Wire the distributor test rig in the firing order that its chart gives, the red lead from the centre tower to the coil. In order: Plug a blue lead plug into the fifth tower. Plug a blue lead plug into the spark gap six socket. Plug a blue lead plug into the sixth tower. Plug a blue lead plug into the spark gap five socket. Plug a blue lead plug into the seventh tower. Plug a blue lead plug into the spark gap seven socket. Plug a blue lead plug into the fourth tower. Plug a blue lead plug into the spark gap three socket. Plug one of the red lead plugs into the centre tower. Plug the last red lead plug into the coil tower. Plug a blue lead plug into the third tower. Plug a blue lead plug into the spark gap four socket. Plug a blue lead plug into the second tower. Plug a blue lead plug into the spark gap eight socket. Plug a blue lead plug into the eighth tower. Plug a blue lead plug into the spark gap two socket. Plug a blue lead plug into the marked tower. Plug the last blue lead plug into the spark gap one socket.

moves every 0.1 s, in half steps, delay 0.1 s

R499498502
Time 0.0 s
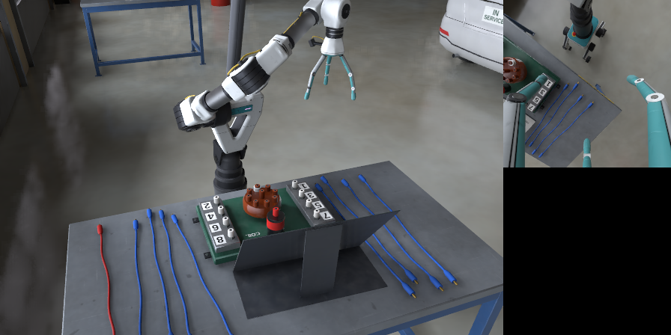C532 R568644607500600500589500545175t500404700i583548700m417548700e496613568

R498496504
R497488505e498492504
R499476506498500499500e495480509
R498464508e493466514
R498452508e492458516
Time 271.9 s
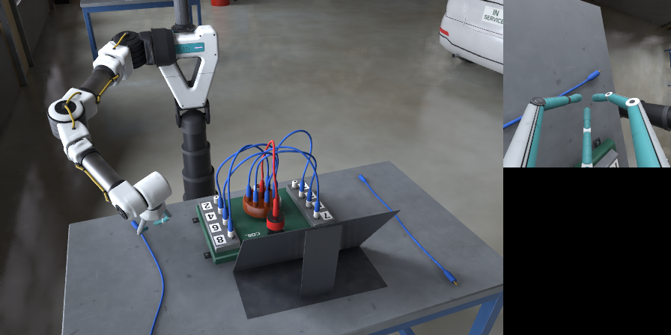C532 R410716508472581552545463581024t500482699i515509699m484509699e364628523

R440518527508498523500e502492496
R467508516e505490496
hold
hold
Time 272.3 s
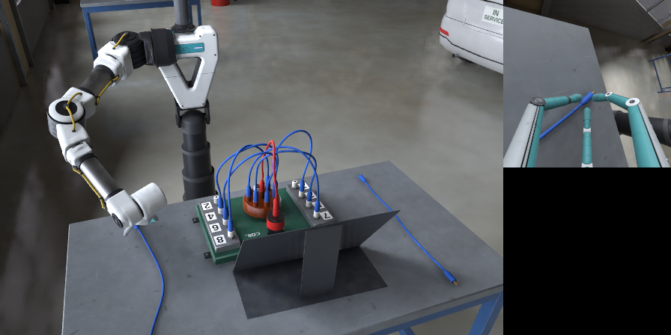C532 R397719514460572556549465580024t500482699i515509699m484509699e363627523

R501498503502500501500
hold
hold
hold
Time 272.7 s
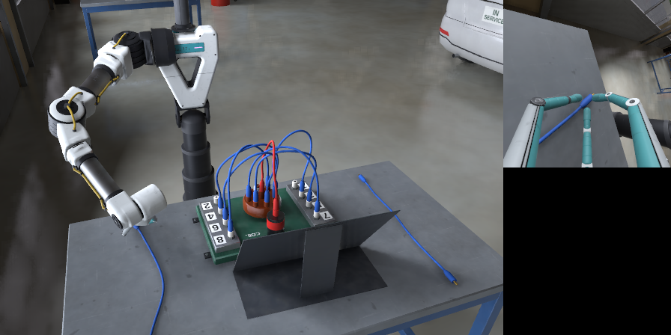C532 R397719514460572557550465579024t500482699i515509699m484509699e364627523

R505514521
R507532533498502499500
R506542532
R503540520t500502500i499499500m502499500
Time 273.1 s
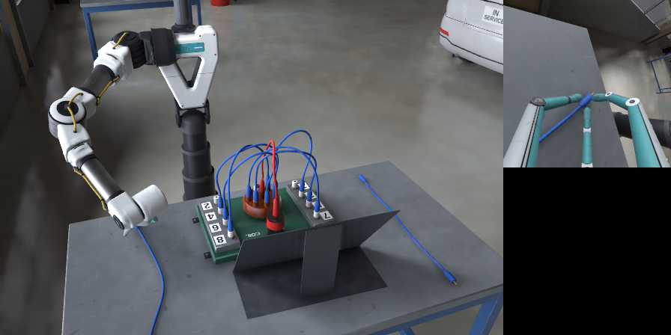C532 R397721516460572557550465579024t500482699i515509699m484509699e363628523

R502528508t500504500i497498500m504498500
R504518502t500504500m504498500
Rt500504500i497498500m504498500
R502502501t500504500i497498500m504497500
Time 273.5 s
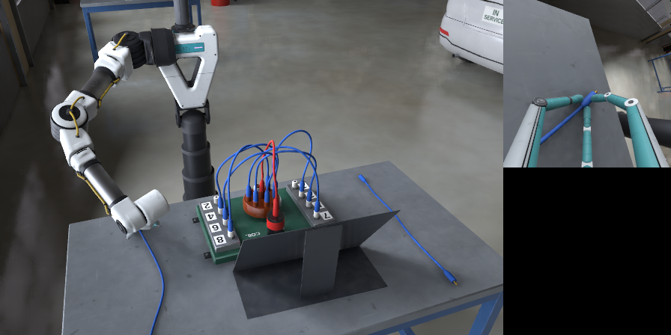C532 R398727518460572557550465579016t500486699i513508699m488508699e364632524

R499500506t500499500i497498500m499499500
R494498515498502499500t500502499i496498499m504496498
R485496533496504498500t500510497i487492495m514491494
R475494552495508497500t500507498i492496497m509494496
